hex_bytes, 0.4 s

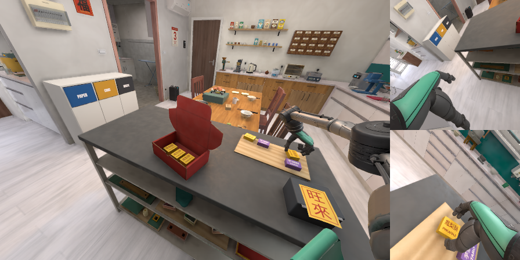R 538 415 512, 0 100 -1, 96 0 -28, 61, tips 15 10 124, 24 85 125, 6 86 125, -10 40 65, -22 39 59. L -466 254 120, 0 100 0, 42 0 -91, 96, tips 15 12 123, 23 -106 124, 6 -106 125, -10 -40 66, -22 -39 60. Base. Head -25 25. Camera 462, 3 53 85, 100 -6 0

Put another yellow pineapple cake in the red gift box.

8068039098008007F46258027F08018007F08008007E480080180680C7FF80080C800800800800800800000800800800800800800800800800800800800800800800800800800800800
